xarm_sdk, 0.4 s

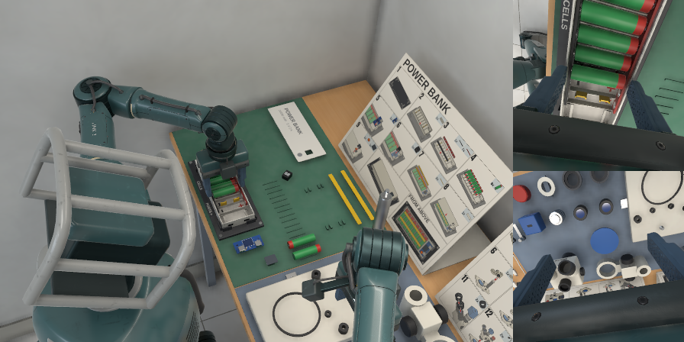R 376 -178 270, 0 0 -100, 0 100 0, 110. L 321 344 47, 0 0 -100, 100 0 0, 73. Base. Camera 85 -511 1125, 23 61 -76, 93 -36 -1
right.set_servo_cartesian([376.4, -178.3, 270.2, -180.0, 0.0, -180.0])
right.set_gripper_position(850)
left.set_servo_cartesian([320.7, 344.0, 47.0, 179.8, 0.0, 90.2])
left.set_gripper_position(563)
base.move(0.0, 0.0, 0.0)

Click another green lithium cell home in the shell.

left.set_servo_cartesian([320.7, 343.9, 50.1, 179.7, 0.0, 90.2])
base.move(-0.1, 0.0, 0.0)
